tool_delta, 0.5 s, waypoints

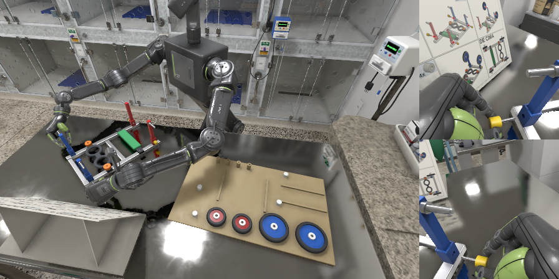R -650 691 689, 50 72 -47, -69 0 -73, 3, tips 18 33 124, 19 57 126, 7 45 63, -10 43 56, -22 42 51. L -426 692 462, -50 69 51, 71 0 70, 3, tips 15 -33 124, 16 -57 125, 7 -45 63, -10 -43 56, -22 -42 51. Base. Camera 725, 1 69 73, 100 -1 0

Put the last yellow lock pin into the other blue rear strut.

R507500505497501503497t502518494i501480491m500500500r500500500l500500500 L506501506500501500497t502481494i503520491m500500500r500500500l500500500 B500500500
